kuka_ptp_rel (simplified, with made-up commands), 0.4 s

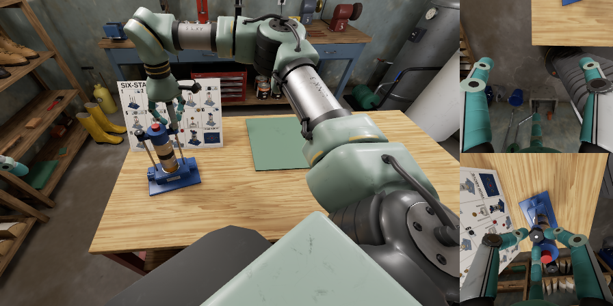R joints 102 28 -97 79 -115 111 84, 574 -162 272, 0 1 -100, -37 93 1, 31, tips 0 -24 147, 20 12 147, -21 12 147. L joints 119 44 -93 106 -109 125 -70, 438 216 395, 0 0 -100, 0 -100 0, 142, tips 0 82 147, 71 -41 147, -71 -41 147. Torso joints 426. Base. Head -35 48. Camera 92 -44 640, 55 -38 -74, -57 -82 0

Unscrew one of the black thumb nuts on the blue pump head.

R: PTP_REL {A1 -2.93, A2 0.07, A3 4.98, A4 0.07, A5 -5.72, A6 4.56, A7 46.20}
R: GRIP(31.1)
